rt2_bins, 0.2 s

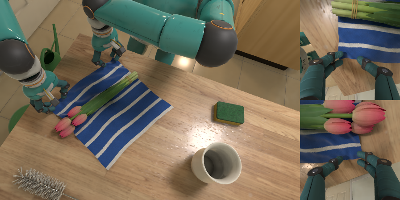R 573 -107 32, -1 0 -100, 94 -33 -1, 34, tips 0 -26 145, 12 25 147, -12 25 147. L 360 -33 34, -1 0 -100, 94 -33 -1, 33, tips 0 25 145, 12 -24 146, -12 -24 146. Base. Camera 688 223 614, -39 -9 -92, -40 91 8

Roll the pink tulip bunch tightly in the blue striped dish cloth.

0 127 128 119 128 128 128 187 128 128 128 128 128 128 128 128 128 128 129 119 128 128 128 188 128 128 128 128 128 128 128 128 128 128 128 128
